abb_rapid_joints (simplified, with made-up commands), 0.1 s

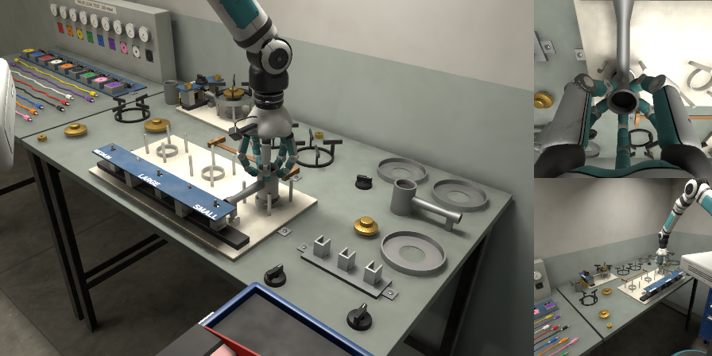R joints -3 49 95 -1 36 -57, 622 32 86, -1 -1 -100, 49 87 -1, 41, tips 0 -29 146, 28 -9 146, 17 23 147, -16 23 146, -27 -9 146. Torso joints 787. Base. Camera 258 -774 589, 35 78 -51, 91 -41 0
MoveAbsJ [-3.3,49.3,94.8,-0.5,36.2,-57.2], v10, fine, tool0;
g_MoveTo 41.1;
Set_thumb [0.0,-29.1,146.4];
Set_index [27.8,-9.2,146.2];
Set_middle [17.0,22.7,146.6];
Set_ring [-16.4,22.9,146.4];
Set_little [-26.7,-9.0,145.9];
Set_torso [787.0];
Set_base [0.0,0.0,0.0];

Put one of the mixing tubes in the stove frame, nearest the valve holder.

MoveAbsJ [-3.4,50.4,94.0,-0.7,36.3,-57.1], v50, fine, tool0;
g_MoveTo 26.4;
Set_thumb [0.0,-13.0,139.1];
Set_index [5.9,-3.0,134.2];
Set_middle [2.8,3.2,134.5];
Set_ring [-2.6,4.1,135.2];
Set_little [-7.4,-2.6,135.7];
Set_base [0.0,0.2,0.0];
